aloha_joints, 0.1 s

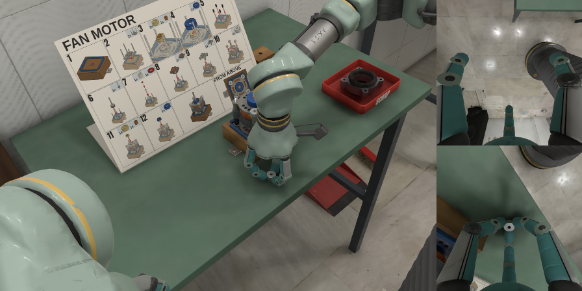R joints 91 34 -105 98 -118 90 137, 509 -167 16, 0 0 -100, 16 99 0, 15, tips 0 -16 146, 13 7 147, -14 8 146. L joints 115 43 -104 85 -111 116 -89, 539 290 231, 0 0 -100, 0 -100 0, 142, tips 0 82 147, 71 -41 147, -71 -41 147. Torso joints 341. Base. Camera 377 362 676, 29 -63 -72, -93 -35 -7
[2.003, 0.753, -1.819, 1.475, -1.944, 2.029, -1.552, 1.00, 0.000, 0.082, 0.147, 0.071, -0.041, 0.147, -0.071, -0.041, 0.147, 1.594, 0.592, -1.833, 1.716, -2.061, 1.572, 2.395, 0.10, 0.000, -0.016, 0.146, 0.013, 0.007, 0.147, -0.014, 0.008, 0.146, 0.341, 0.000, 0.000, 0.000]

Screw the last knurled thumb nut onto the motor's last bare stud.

[2.004, 0.753, -1.819, 1.476, -1.944, 2.029, -1.552, 1.00, 0.000, 0.082, 0.147, 0.071, -0.041, 0.147, -0.071, -0.041, 0.147, 1.604, 0.594, -1.831, 1.720, -2.056, 1.580, 2.392, 0.00, 0.000, -0.010, 0.143, 0.004, 0.002, 0.142, -0.007, 0.004, 0.143, 0.341, 0.000, 0.000, 0.000]
